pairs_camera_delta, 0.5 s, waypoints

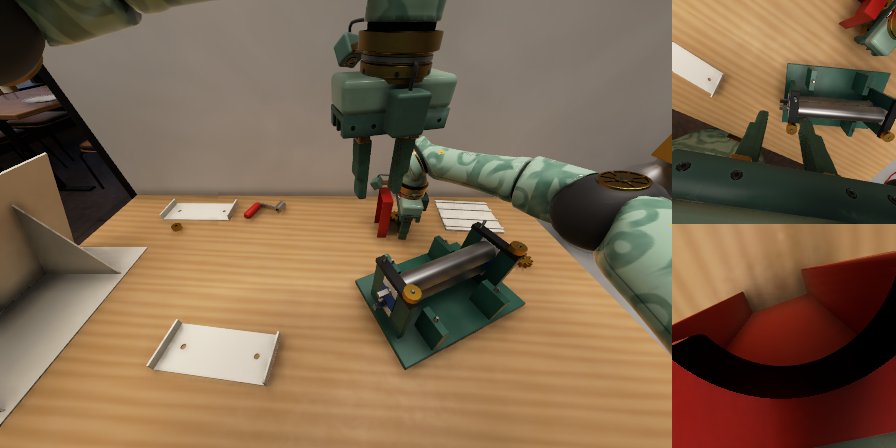R 183 13 626, 2 74 68, 11 -67 73, 44. L 54 -51 290, 0 74 67, 97 -18 19, 37. Base. Head 1 42. Camera 447, 0 -74 -67

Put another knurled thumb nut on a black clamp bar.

R: position x=+0 y=-3 z=-3 grip=-28 | L: position x=+0 y=+0 z=+0 | base forward=+0 left=+0 turn_left=+0.0
